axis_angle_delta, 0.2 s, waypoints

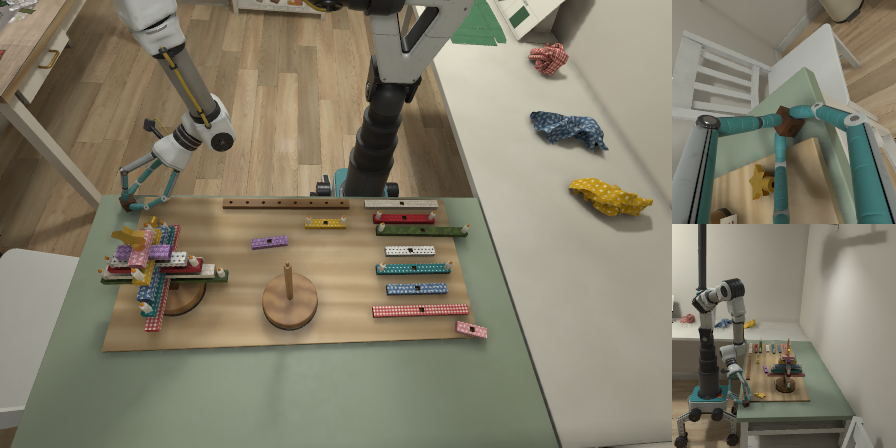R 330 -677 31, 39 -72 -58, -28 50 -82, 18, tips 0 -9 195, 18 4 199, -18 4 199. Base. Camera 823 -270 740, -51 11 -85, 6 99 9

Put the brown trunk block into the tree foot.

position: 0.0 0.0 1.9; rotation: -0.45 0.56 0.69 0.7; gripper: 0.3; thumb: 0.0 0.3 -0.1; index: -2.1 -0.6 -0.7; middle: 2.0 -0.5 -0.7
base: 0.0 0.0 0.0
